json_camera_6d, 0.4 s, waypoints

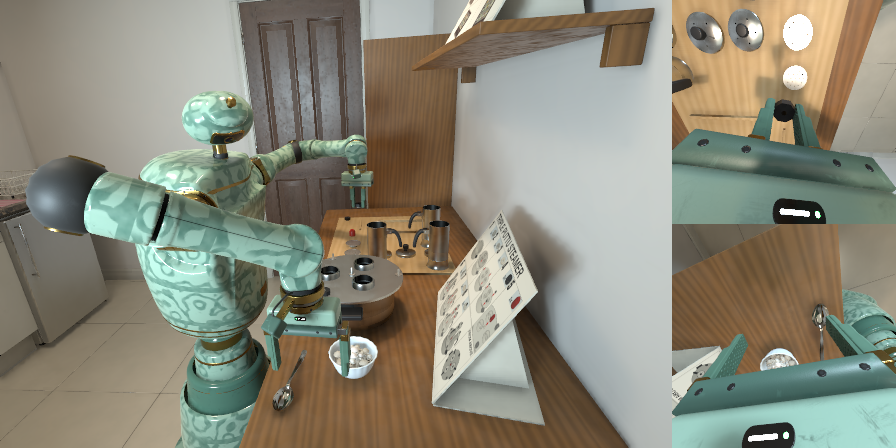R -44 238 617, 6 94 33, -98 0 20, 110. L 85 -75 1366, 6 94 34, -96 -4 29, 26. Base. Camera 1388, -6 -94 -33
{"right": {"position": [-0.044, 0.238, 0.617], "rotation": [-0.185, 0.340, -0.922, -0.981, -0.005, 0.195], "gripper": 0.110}, "left": {"position": [0.085, -0.075, 1.366], "rotation": [-0.288, 0.341, -0.895, -0.956, -0.041, 0.292], "gripper": 0.026}, "base": [0.000, 0.000, 0.000]}

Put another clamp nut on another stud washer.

{"right": {"position": [-0.044, 0.238, 0.618], "rotation": [-0.185, 0.342, -0.921, -0.981, -0.005, 0.195], "gripper": 0.110}, "left": {"position": [0.111, -0.039, 1.216], "rotation": [-0.182, 0.334, -0.925, -0.982, -0.006, 0.191], "gripper": 0.000}, "base": [0.000, 0.000, 0.000]}
